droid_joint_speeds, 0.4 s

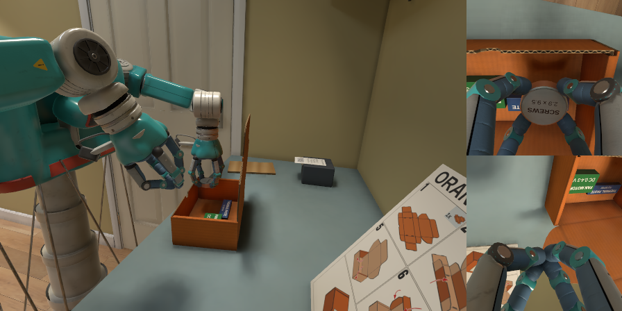R joints 58 64 -46 127 73 -73 19, 442 -175 203, 38 37 -85, 48 70 52, 0, tips 0 -7 119, 8 0 123, 0 5 122, -9 0 122. L joints 69 30 -63 98 74 -97 36, 426 76 94, -2 0 -100, -75 66 2, 38, tips 0 25 123, 25 0 123, 0 -27 122, -27 0 122. Torso joints 444. Base. Camera 605 -529 373, -16 94 -30, 98 18 2

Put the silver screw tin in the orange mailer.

[0.00, 0.00, 0.00, 0.00, 0.00, 0.00, 0.00, 1.00, 0.000, 0.019, -0.013, -0.030, 0.000, -0.024, 0.000, -0.029, -0.025, 0.029, 0.000, -0.024, -0.20, -0.10, -0.16, -0.24, -0.24, 0.26, -0.15, 0.81, 0.000, 0.000, 0.000, 0.000, 0.000, 0.000, 0.000, 0.000, 0.000, 0.000, 0.000, 0.000, 0.000, 0.000, 0.000, 0.000]
